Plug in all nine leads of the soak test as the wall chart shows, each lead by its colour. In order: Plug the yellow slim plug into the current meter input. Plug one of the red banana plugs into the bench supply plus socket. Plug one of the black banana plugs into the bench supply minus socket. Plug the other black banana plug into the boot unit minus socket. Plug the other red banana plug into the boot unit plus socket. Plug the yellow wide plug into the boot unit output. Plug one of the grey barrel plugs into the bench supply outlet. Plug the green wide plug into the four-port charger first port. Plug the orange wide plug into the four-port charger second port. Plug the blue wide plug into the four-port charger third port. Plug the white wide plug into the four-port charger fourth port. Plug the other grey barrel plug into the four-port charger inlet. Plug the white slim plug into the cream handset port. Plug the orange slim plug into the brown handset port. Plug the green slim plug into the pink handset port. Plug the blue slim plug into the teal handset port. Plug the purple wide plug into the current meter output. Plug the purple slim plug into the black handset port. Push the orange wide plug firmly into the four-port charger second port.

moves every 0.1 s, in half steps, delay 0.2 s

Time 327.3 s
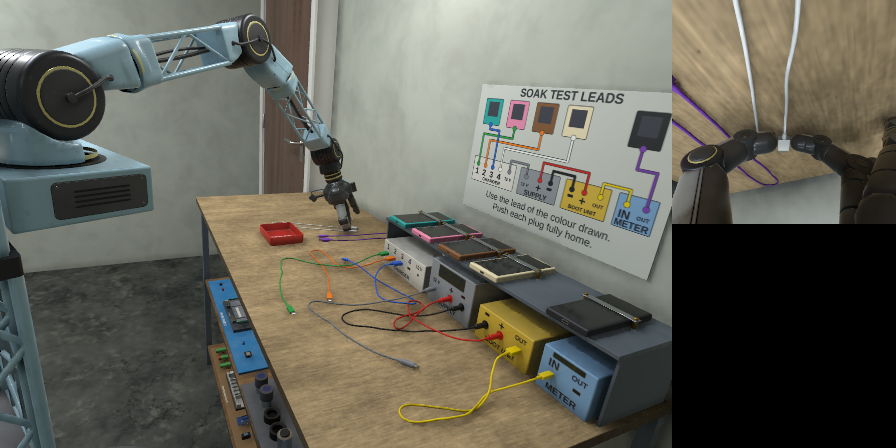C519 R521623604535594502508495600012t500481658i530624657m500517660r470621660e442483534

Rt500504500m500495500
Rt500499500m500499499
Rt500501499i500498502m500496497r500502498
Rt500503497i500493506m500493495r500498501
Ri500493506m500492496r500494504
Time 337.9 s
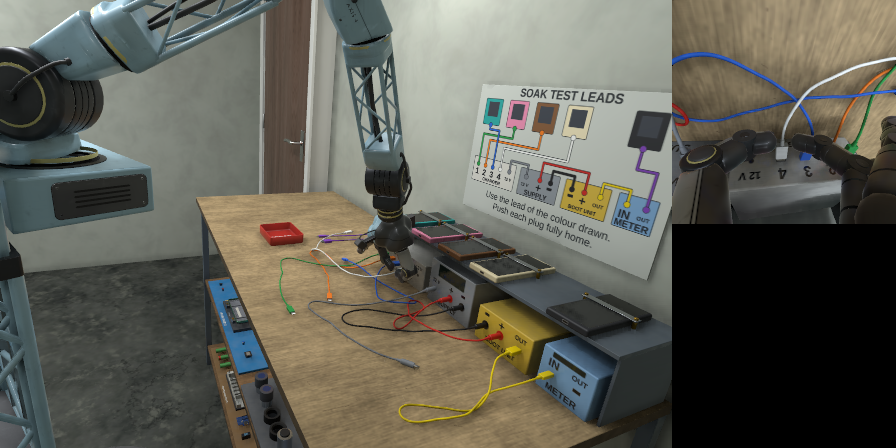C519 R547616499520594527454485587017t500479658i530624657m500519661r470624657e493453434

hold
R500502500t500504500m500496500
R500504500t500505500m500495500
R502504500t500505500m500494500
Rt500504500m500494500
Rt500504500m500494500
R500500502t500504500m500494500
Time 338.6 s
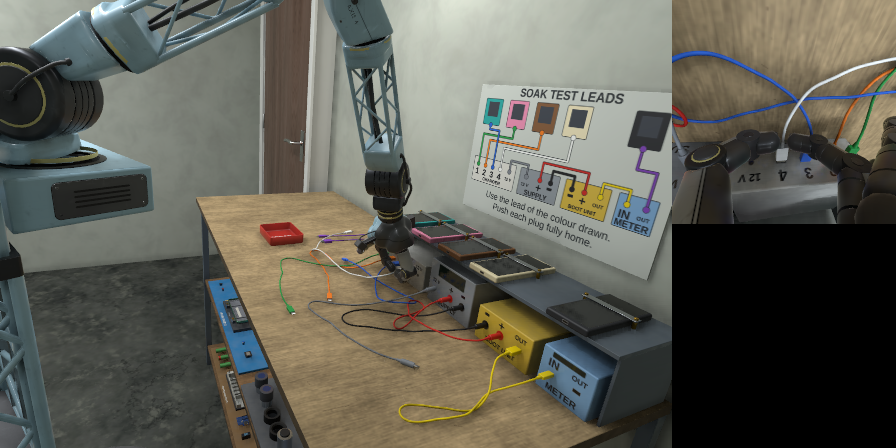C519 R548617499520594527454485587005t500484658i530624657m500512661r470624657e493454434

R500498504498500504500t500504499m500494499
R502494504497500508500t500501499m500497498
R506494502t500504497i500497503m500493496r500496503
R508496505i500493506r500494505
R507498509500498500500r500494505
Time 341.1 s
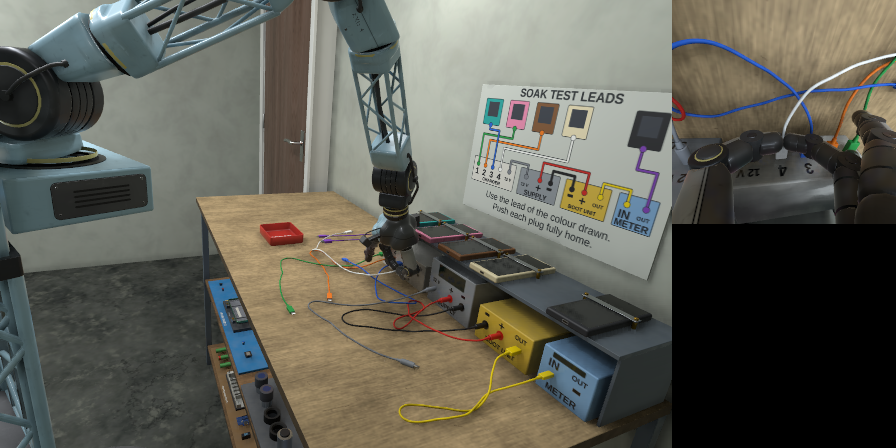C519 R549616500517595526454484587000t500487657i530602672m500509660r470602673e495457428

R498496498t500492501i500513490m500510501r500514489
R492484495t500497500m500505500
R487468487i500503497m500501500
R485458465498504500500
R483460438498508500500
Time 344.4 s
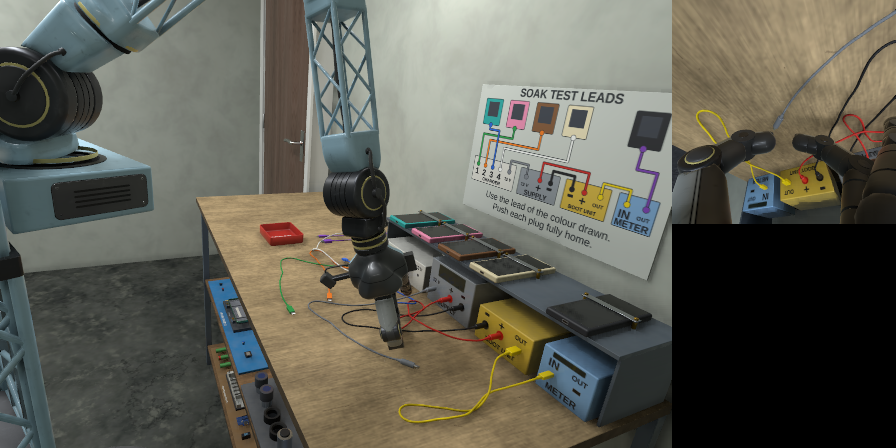C519 R536610418535594501510495599019t500478658i530624657m500520660r470624657e480435432

R516532495506526498500
R512532497506524498500
R510532499504518498500
R506530500
R502528500
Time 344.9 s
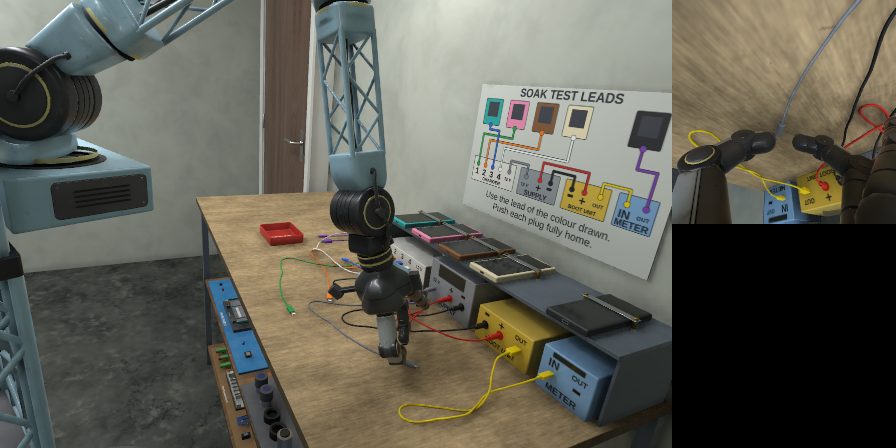C519 R540619417536593499531489594019t500478658i530624657m500520660r470624657e487443436

R500522498
R500516500
R500508502
R500504502
hold
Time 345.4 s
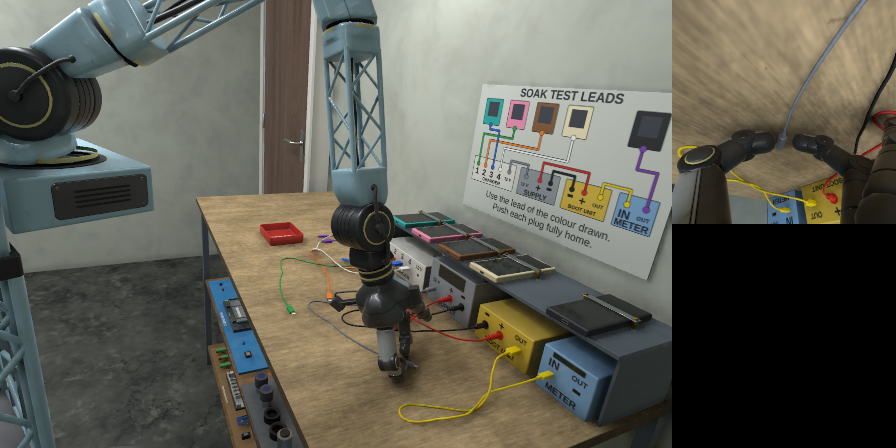C519 R541624417536593498532490594019t500478657i530624657m500520660r470624657e490448437

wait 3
Rt500499502
hold
hold
R500504502500502500500t500503501m500496500
R498504502t500504501m500495500
R496500504500502500500m500495500
R492494505t500503501m500495500
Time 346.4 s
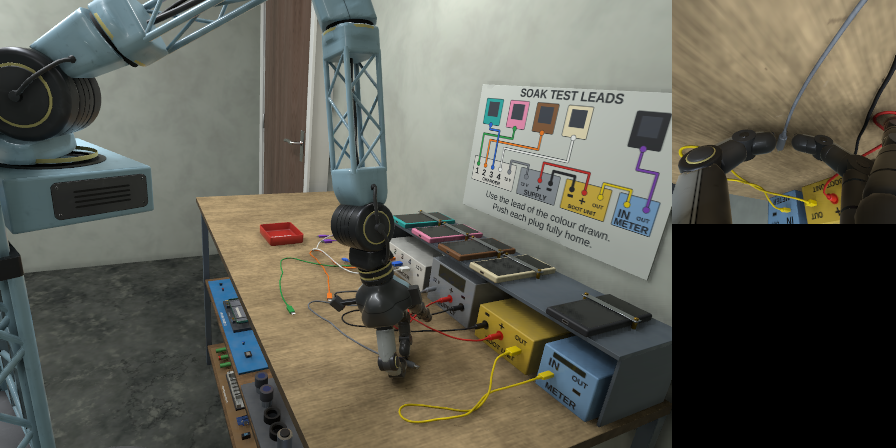C519 R541624417536593497533490594014t500480657i530624657m500517660r470624657e490448439

R488486505t500503500m500495500
R484478505t500504500m500495500
R486474505t500504500m500495500
R490474503t500504500m500495500
R494484502t500505500
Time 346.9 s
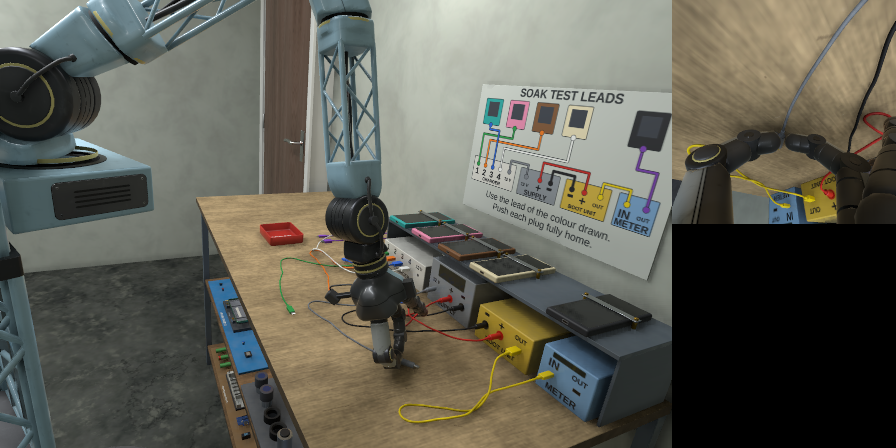C519 R538620418536593497533490594003t500484658i530624657m500511660r470624657e488446440

Rt500505500
Rt500501499m500498499
Rt500501498i500495504m500495498r500496503
Rt500501498i500494505r500495504
R500498500t500499499i500496503m500500499r500497502
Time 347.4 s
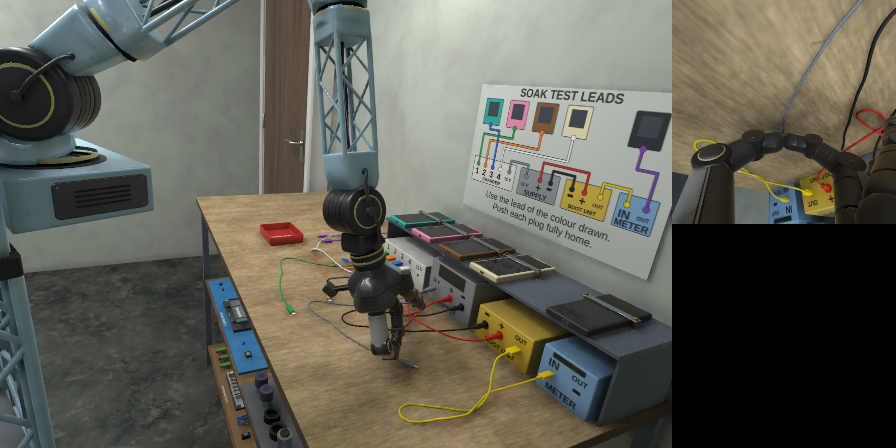C519 R537618418536593497533490594000t500488658i530623658m500508661r470623658e486442440

Rt500494500i500502499m500508500r500502498
R500494500t500491501i500505496m500512500r500504496
R500492500t500492500m500511500r500504497
R500492500
R500494500i500503497
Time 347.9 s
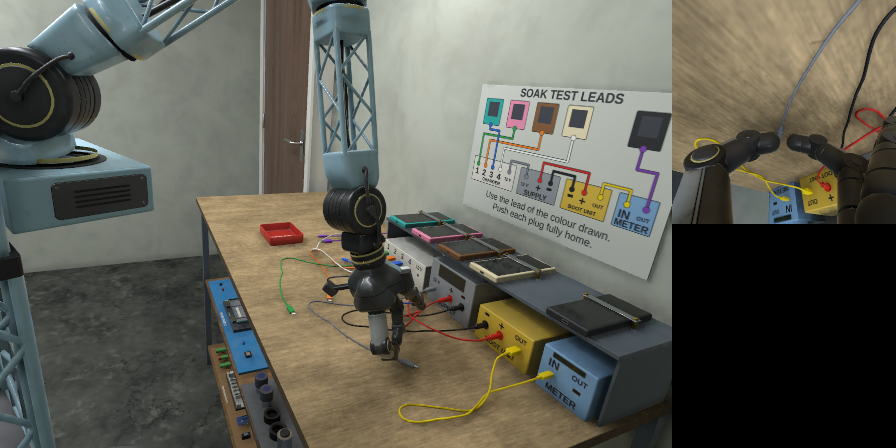C519 R537617418536593497533490594011t500481659i530624658m500516660r470623658e485442440

R500494500
R500494500
hold
R500498500
hold
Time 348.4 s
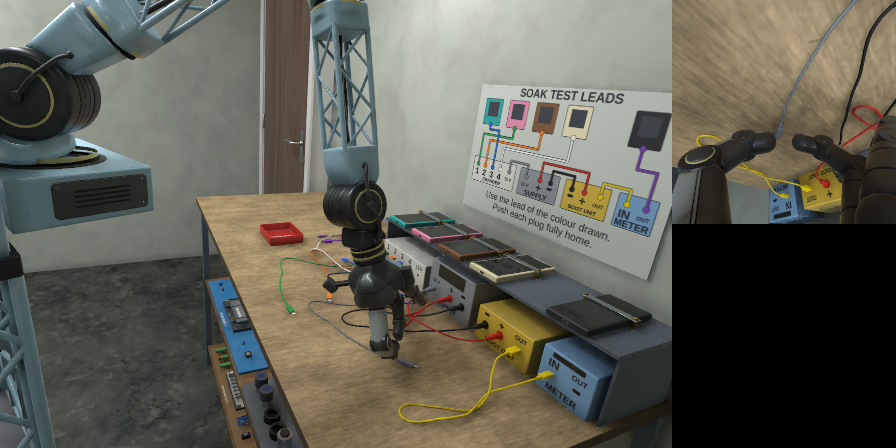C519 R537615419536593497533490594018t500478658i530622659m500520660r470625657e484440439

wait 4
R508508497500504500500
R519516491500506500500
R521524492498506502500
R513528493498506502500
R506526498
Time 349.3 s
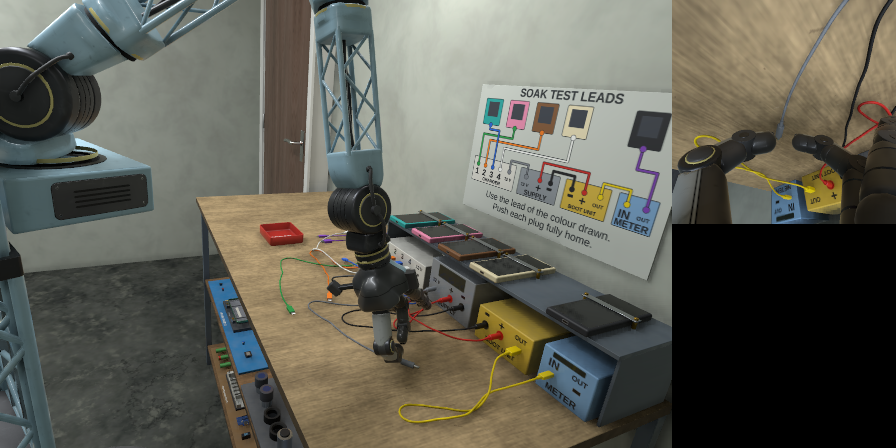C519 R540618417535594496536491593018t500478658i530622659m500520660r470625657e486443439

R502522500
R500518500
R500512500
R500506502
R500504502
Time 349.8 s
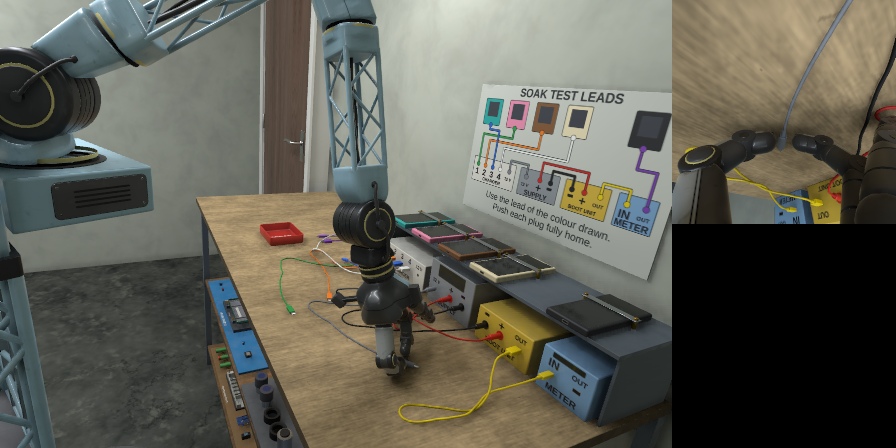C519 R541624417535594495538491592018t500478658i530622659m500520660r470625657e489448441

hold
Rt500499501
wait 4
Rt500499502
hold
Rt500498502
hold
Rt500501501i500502498m500498500
Rt500504501m500495500
R502504502t500504500m500495500
Rt500504500m500495500
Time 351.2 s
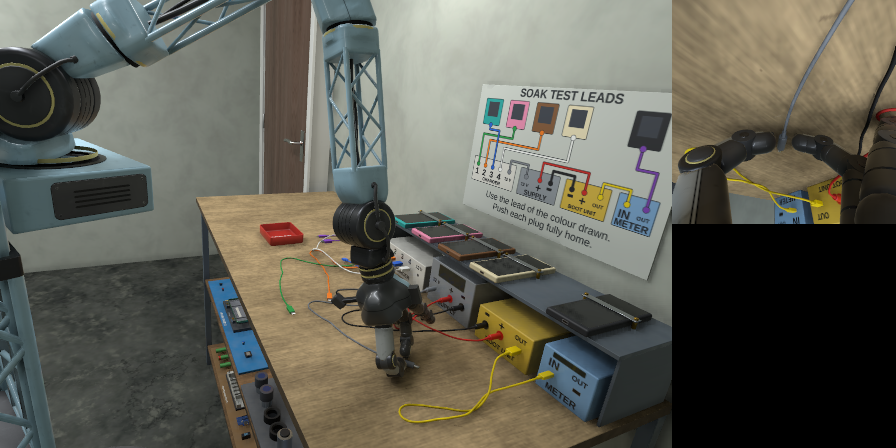C519 R541624417535594494538492592017t500478658i530622659m500519660r470625657e489448442

Rt500503501m500495500
R500502502t500503501i500503497m500495500
Rt500503501m500495500
Rt500499500m500499499
Rt500505497i500501499m500490494r500497503
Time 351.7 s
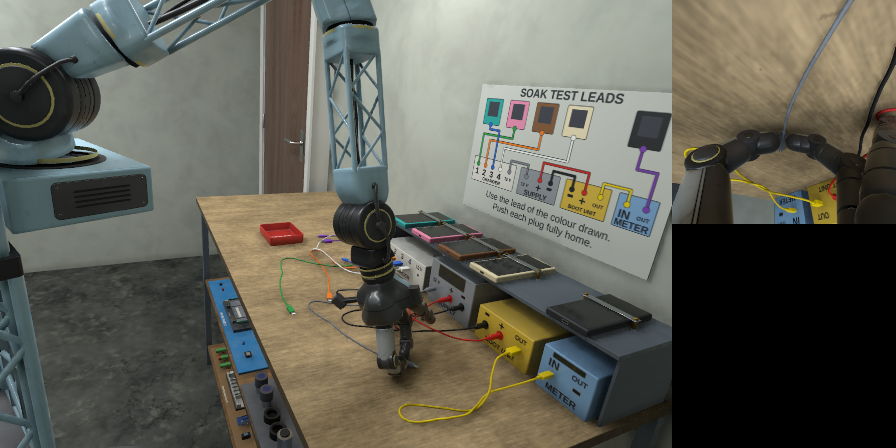C519 R541624417535594494538491592004t500484658i530622660m500511661r470625657e490448441

Rt500511494i500498502m500482489r500493506
Rt500509495i500496503m500485492r500493506
R500502502500498500500i500495504r500494505
Rt500510494i500495504m500484490r500494505
R494500502t500511494i500496503m500483490r500494504
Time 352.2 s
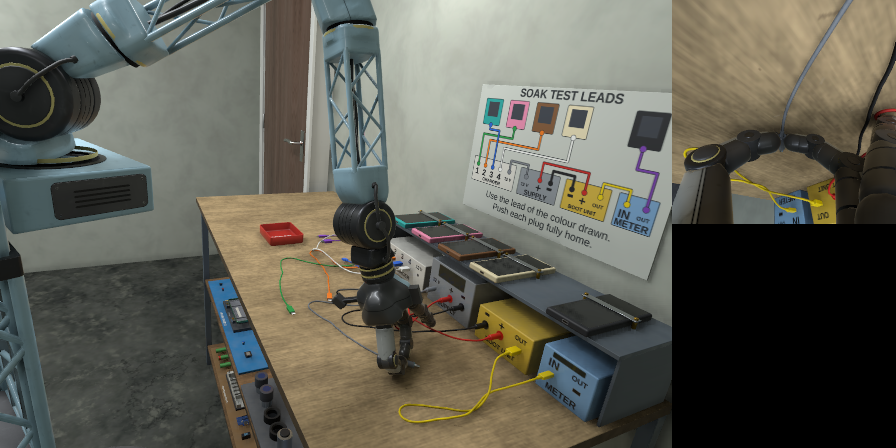C519 R541624417535594495538491592003t500484658i530619662m500510660r470618662e490448441

R488496501t500512493i500496503m500483489r500497502
R486488503i500496503m500482489r500498501
R484478505t500513492m500481488r500495503
R485474507
R490474505500500500500t500513493i500499500m500482489r500493505
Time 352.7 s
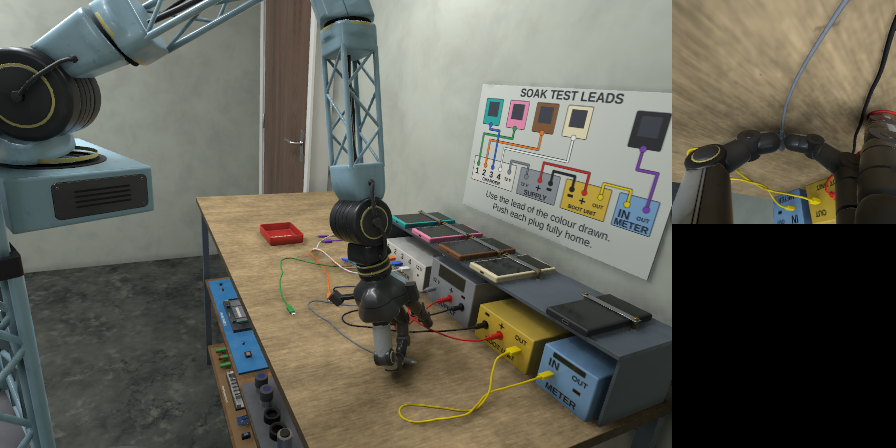C519 R539621418535594495537491592003t500484658i530611668m500510660r470611668e488446442

R496484502t500509495i500498501m500486492r500492505
R498494500m500487493
Ri500502499r500497501
Rr500498501
Rr500497501
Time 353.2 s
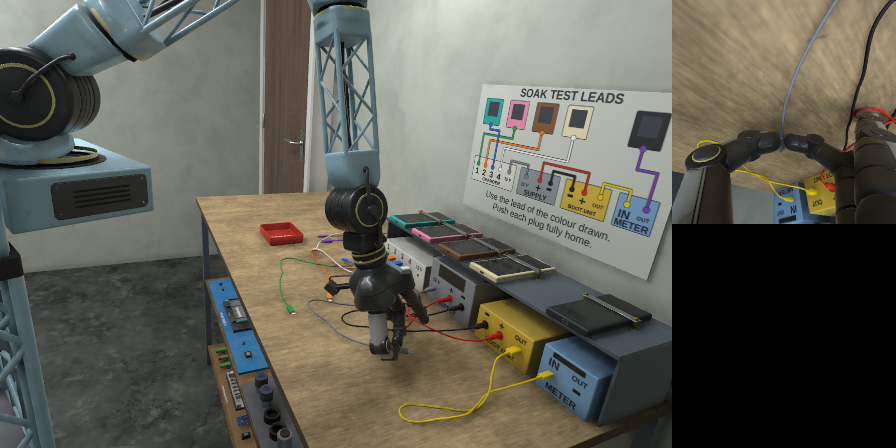C519 R537618418535594495538491592003t500484659i530604673m500510660r470601674e485442442

Rr500496502
hold
R500496500t500508495m500488493r500497501
R500480500
R500458500t500507496m500489494r500498501
R500432500
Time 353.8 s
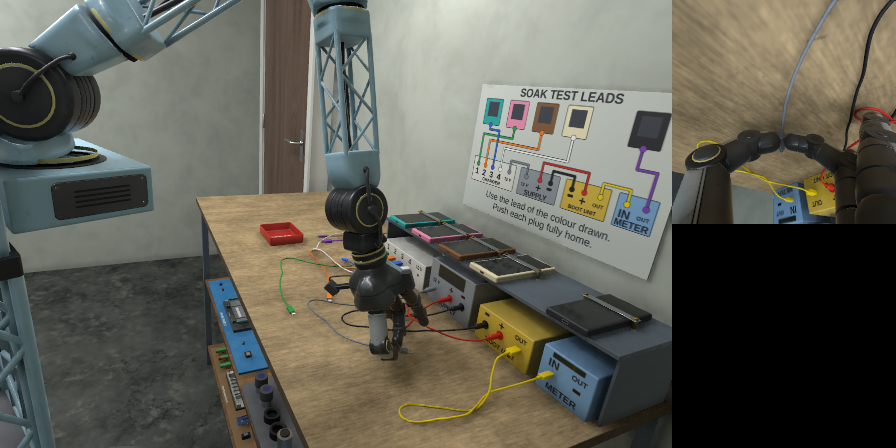C519 R537617418535594495537491592003t500484659i530607671m500510661r470596676e484441441

R500414502
R499404508m500489493
R500404520t500509495m500487492
R503420540500494500500t500510494m500485491
R503442558500486500500t500511493m500483489
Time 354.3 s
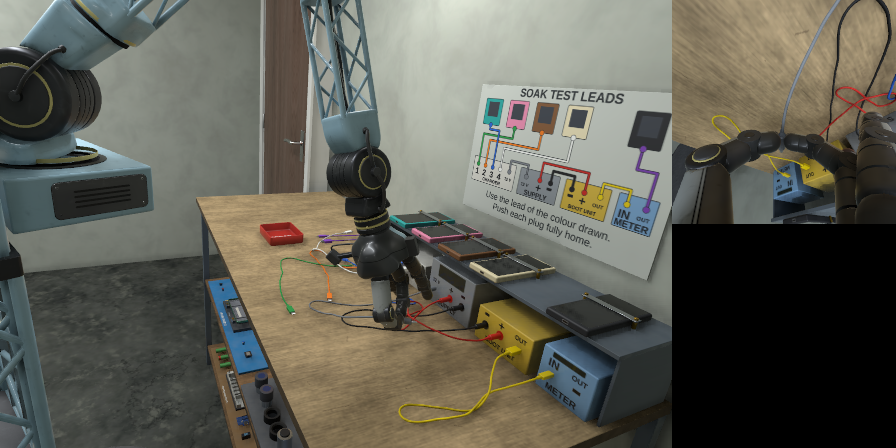C519 R537600419535593495537491592003t500484659i530607671m500510661r470595676e473427436

R504478579500476500500t500512492m500482488
R503506593502466500500t500513492m500480487
R504524599502456500500t500512493m500482489r500499500
R504530597502450498500t500512492m500481488
R502536596502448498500t500513492m500480487
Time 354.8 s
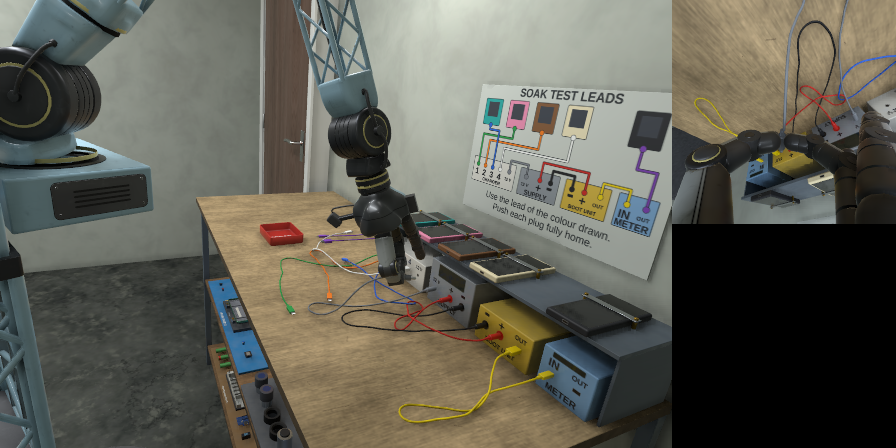C519 R538588436536593501522491597003t500484659i530607671m500510661r470595677e464419436

R504538597504446498500
R504542595504448498500
R505542591504450498500
R504544593504456498500
R509542587504466498500
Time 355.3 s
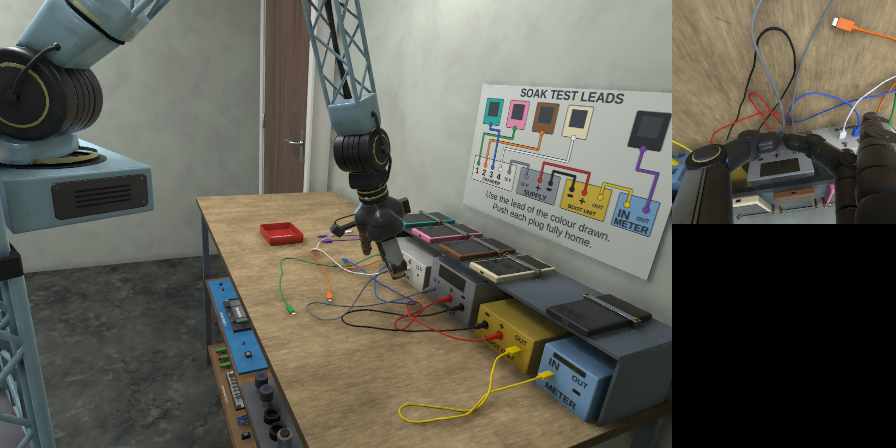C519 R539597462532593518476490596003t500484659i530607671m500510661r470594677e473427434

R516544580502478500500
R523544568502488500500
R534540549t500512493m500482489
R542534529t500512492m500481488
R539524517t500513492m500480487
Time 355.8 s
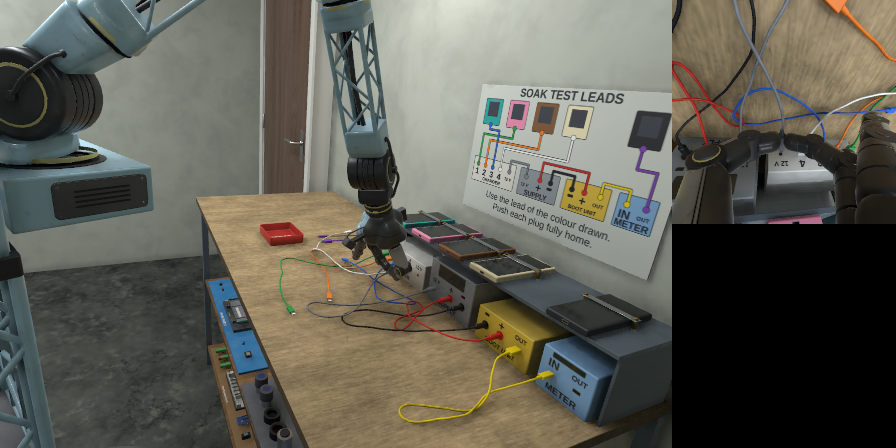C519 R542610485526592528450488586003t500484659i530607671m500510661r470594677e486443436

R529516510t500512493m500482489
R518508505t500510494m500484490
Rt500507496i500499500m500490494r500499500
hold
Ri500501499r500501500
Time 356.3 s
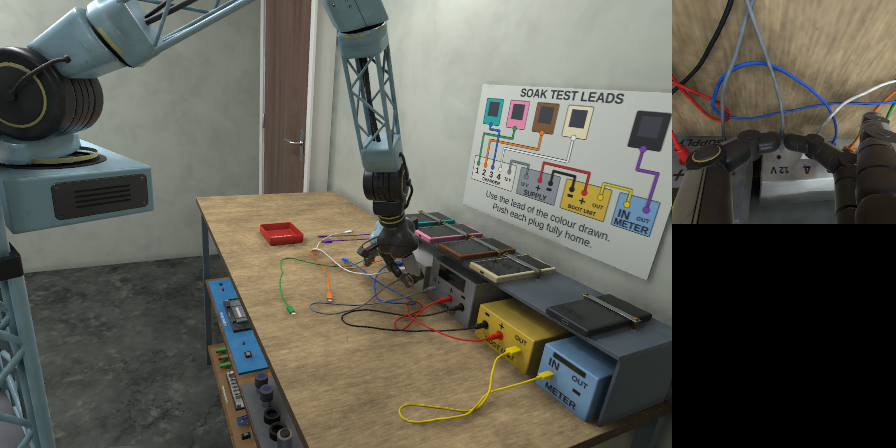C519 R550615489526592528450488586003t500484659i530607671m500510661r470594677e491449434

hold
hold
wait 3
R506498502
R512498505
R514498503
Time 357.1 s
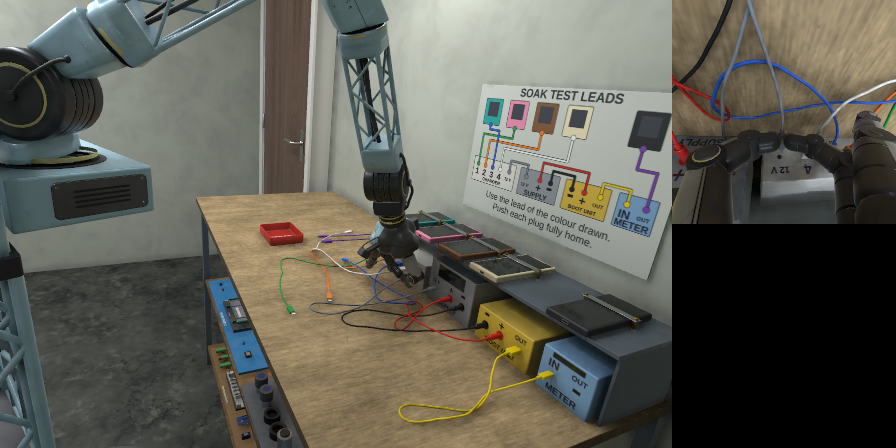C519 R550615489527592528451488586003t500484659i530602674m500510661r470595677e490449434

R512498503
R512500505
R509504507
R509506507
R507506507
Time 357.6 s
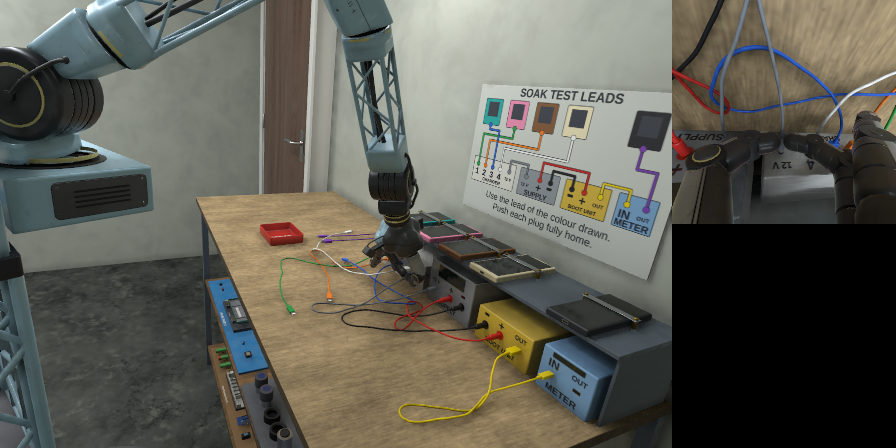C519 R553615490527592528451488586003t500484659i530602674m500510661r470595677e492451431

R506504504
R506502504m500488493
R506502502t500509495m500486492
Rt500510494m500485490r500499500
Rt500511493m500483489
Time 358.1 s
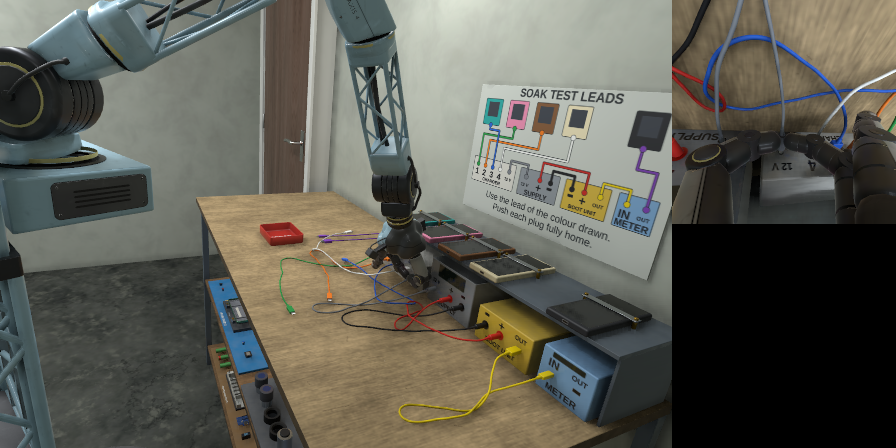C519 R555616491526592529450487586003t500484659i530602674m500510661r470595676e493453430

Rt500512492m500481487
R504500502498500500500t500513492
R502498502496500506500
R502496500493500509500
R504496500493500509500
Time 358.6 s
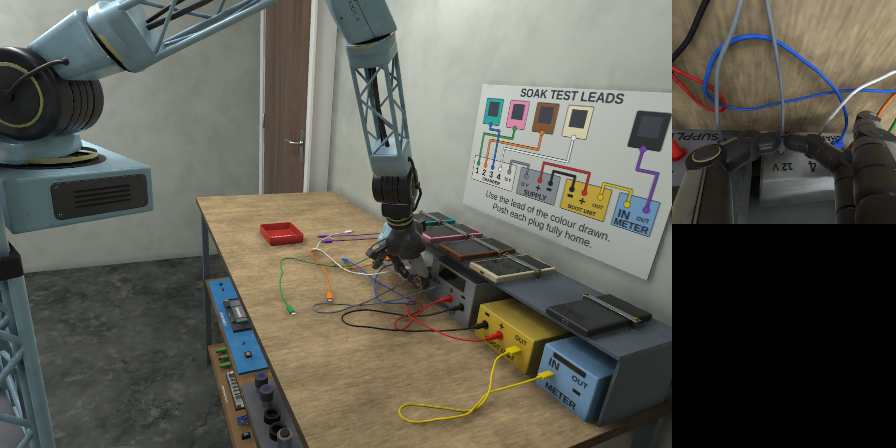C519 R555616491526592529450488586003t500484659i530602674m500510661r470596676e493453429

R506496502495500508500
R510496505
R510498505
hold
hold
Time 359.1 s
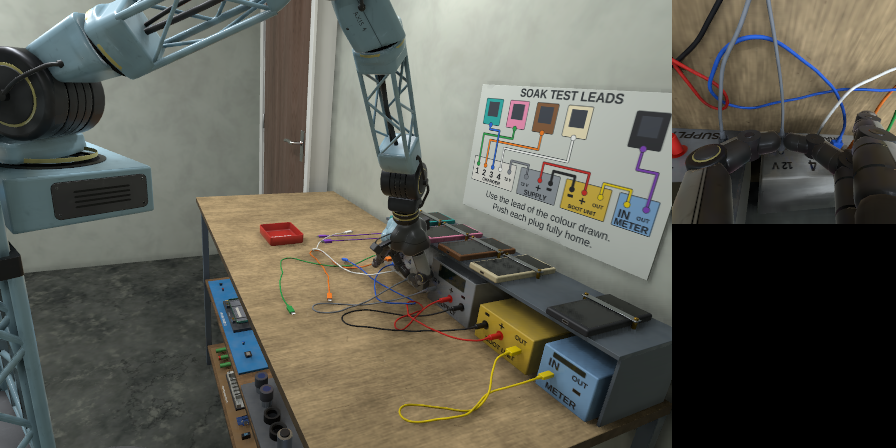C519 R555615491519595525450488585003t500484659i530602674m500510661r470596675e496458420

R505498506
R505498508
hold
R505498508
hold
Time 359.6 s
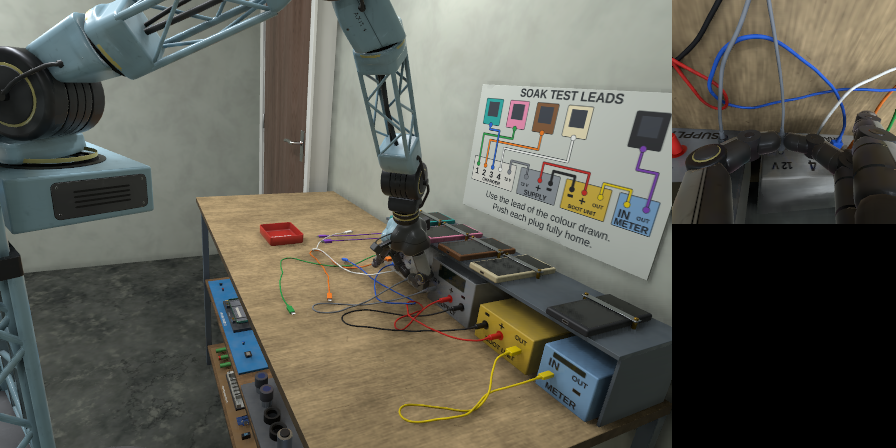C519 R555615491519595525450488585003t500484659i530602674m500510660r470596676e496458420

hold
R504498506t500507496i500503498m500490494r500499500
R504498504t500500499i500501500m500499500r500501500
R502500502t500499500m500501500r500501500
R500500498t500499500r500501500
R492502495502500500500t500499500m500502500
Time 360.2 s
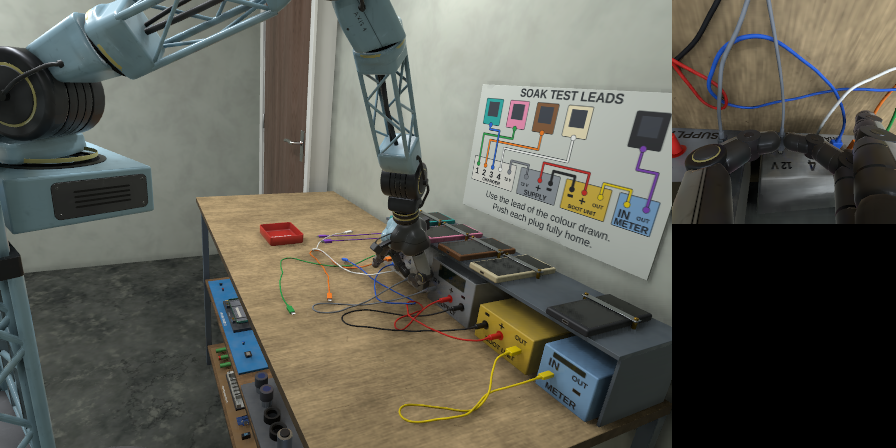C519 R555615491519595525449488585003t500483659i530602674m500510661r470595676e496458420

R484502495504500500500t500498500m500502500r500502499
R484506495504500500500t500495500i500505497m500506500r500507496
R490508495504498500500t500496499i500513491m500506499r500517490
R494508498t500499499i500515489r500519488
Rt500501499i500513490m500502500r500518488
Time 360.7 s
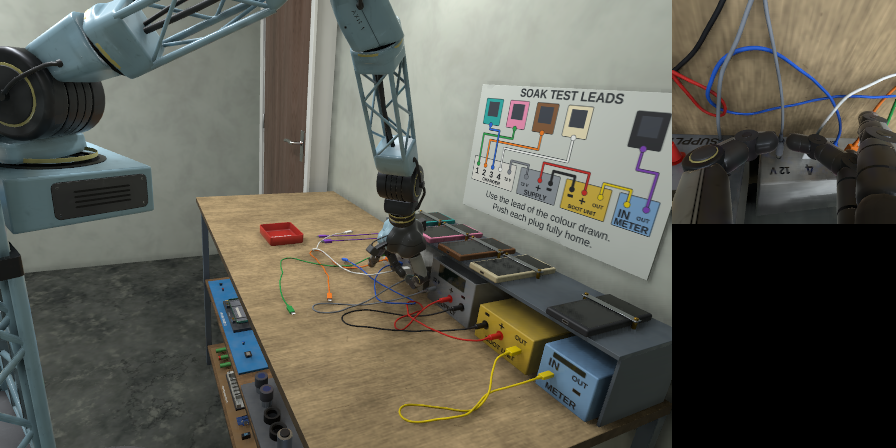C519 R552616491519594528449486585011t500480659i530606672m500514661r470600673e495457419

Ri500510492r500511492
Ri500507494r500507494
Rt500501500r500504496
hold
Ri500503497
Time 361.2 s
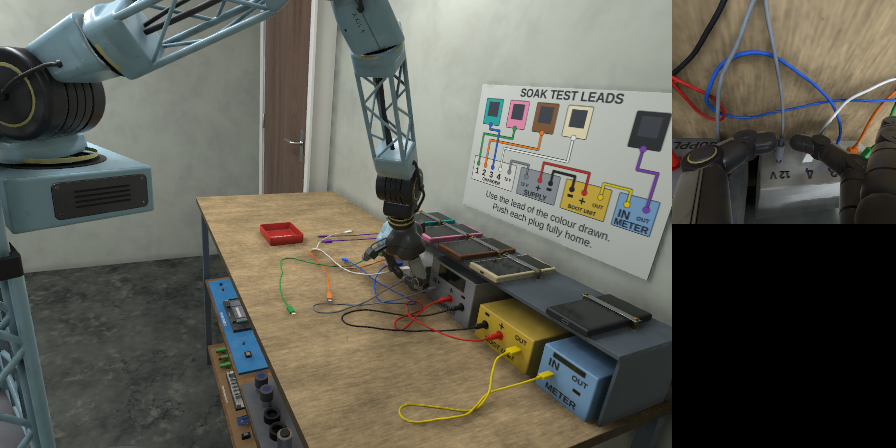C519 R552617490519594529448485584014t500480658i530623659m500517660r470622659e496458417

hold
Rr500501500
hold
hold
R498504500502500498500
R496510498502502496500
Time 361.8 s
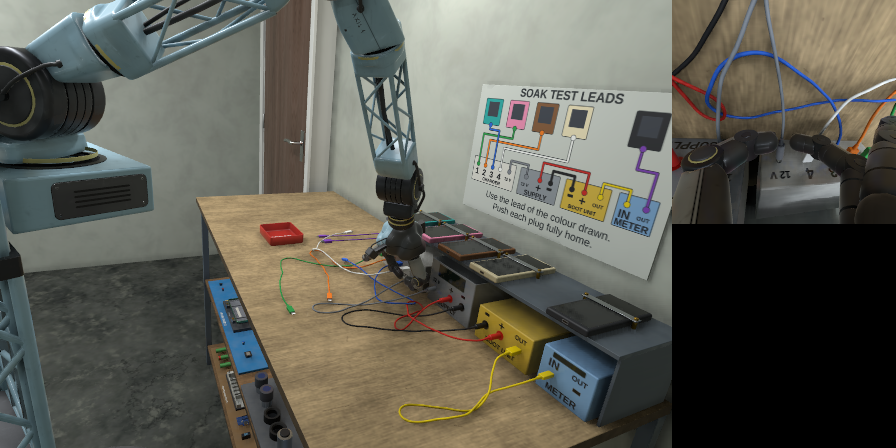C519 R552617490519594529448485584013t500481658i530622659m500517660r470625656e496458417

R496512498504502494500
R498510500505502492500
hold
hold
hold
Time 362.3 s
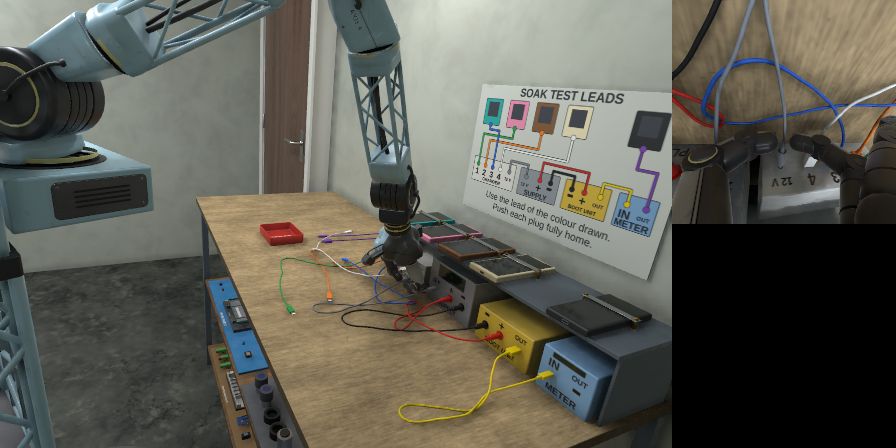C519 R552619490523592531449484584013t500481658i530622659m500517660r470625657e495456424

hold
hold
hold
hold
R500506504502500496500t500503500i500502498m500496500
R502506506505500492500t500505500m500495500
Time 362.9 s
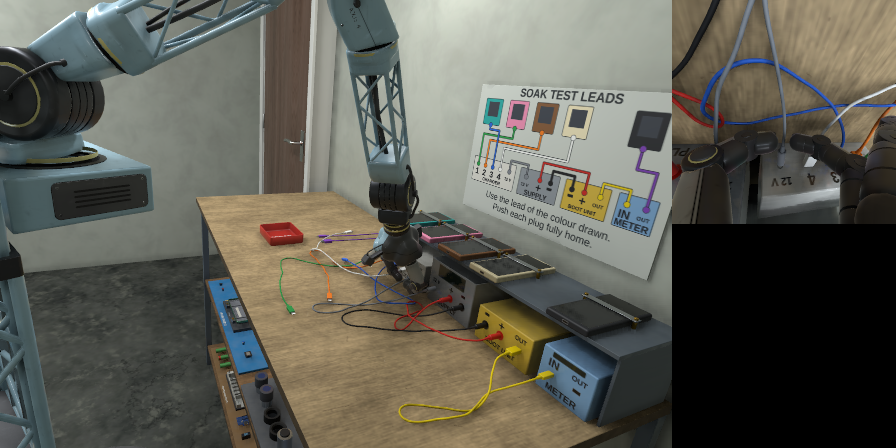C519 R552619490524592531449484585013t500481658i530622659m500517660r470625657e495456425

Rm500495500
Rt500504500i500503497m500495500
Rt500504500m500495500
Rt500504500m500494500
R502498502496500506500t500504500m500494499
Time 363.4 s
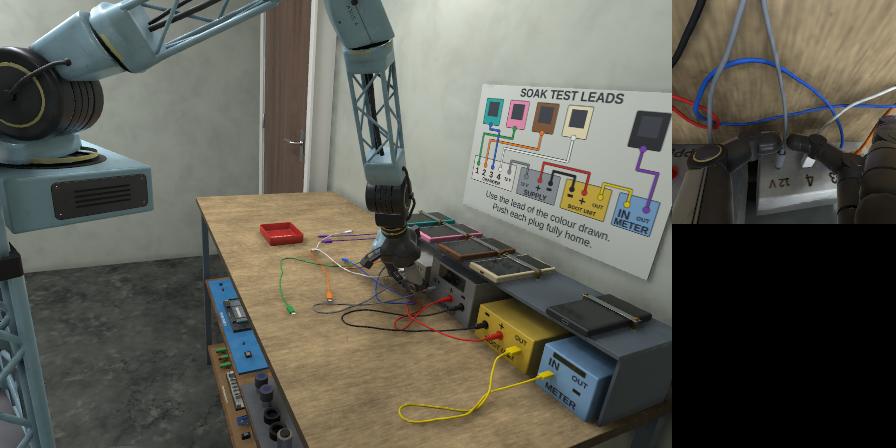C519 R552620490526590533448484584003t500486658i530621660m500512661r470625657e494454431

R502492500493500511500t500499500m500494499
R502490498491500515500t500503498i500503497m500494497r500499501
R502488500491498517500t500506496i500500499m500490494r500496503
R502486504491498517500t500509495i500496503m500487492r500492507
R504486502491498517500i500494505m500487492r500493506
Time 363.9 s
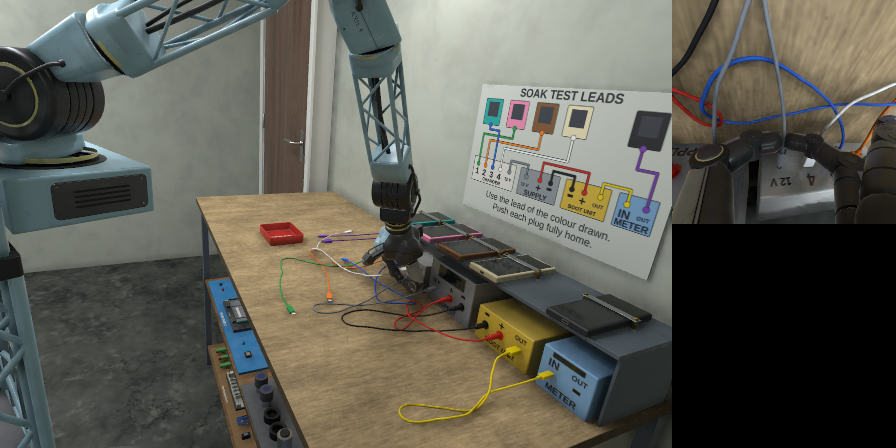C519 R552619490521593529449485585000t500486659i530620661m500509662r470625657e496458420

R504490504493498513500i500495504r500492506
R506496504i500496502r500491506
R508498505i500497502r500493505
R510498505i500497502r500492505
R511498507i500494504r500492505
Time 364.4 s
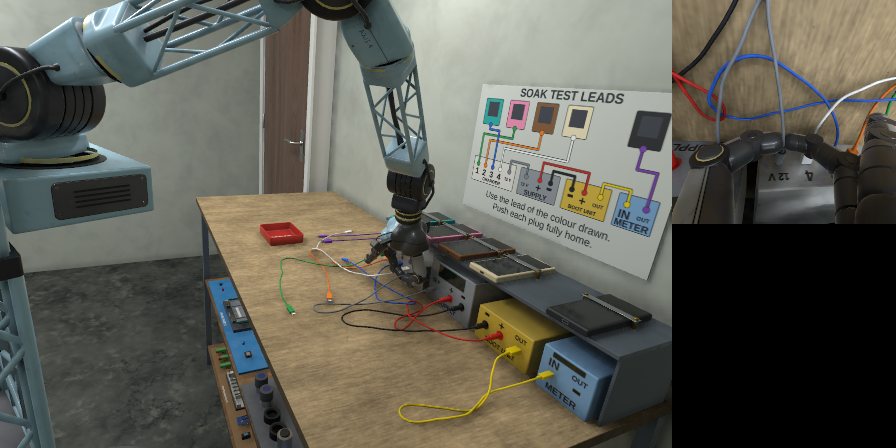C519 R552616490509597523450485585000t500487658i530609669m500509661r470611668e498465411

R513498507i500496503
R515500507i500498501r500495503
R515500507r500495502
R517500509i500501499
R519500510i500498501r500495502
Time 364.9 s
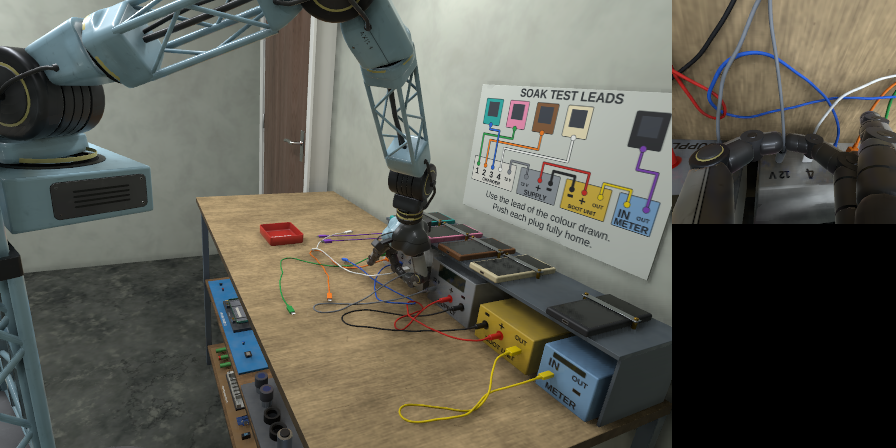C519 R552616491509597523450484585000t500488657i530605672m500509660r470604672e498466411

R519500510i500497502r500493503
Rr500492504
R519500510i500498501
Ri500500499
Ri500500499
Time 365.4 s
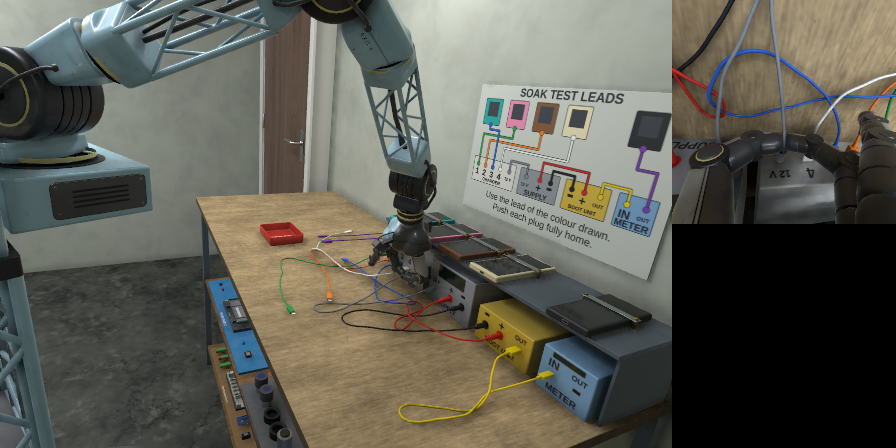C519 R553616491509597524450484585000t500488657i530603673m500509660r470600673e498466411

R517500507i500498501
R515498507i500495503
hold
Ri500497501
R515500507
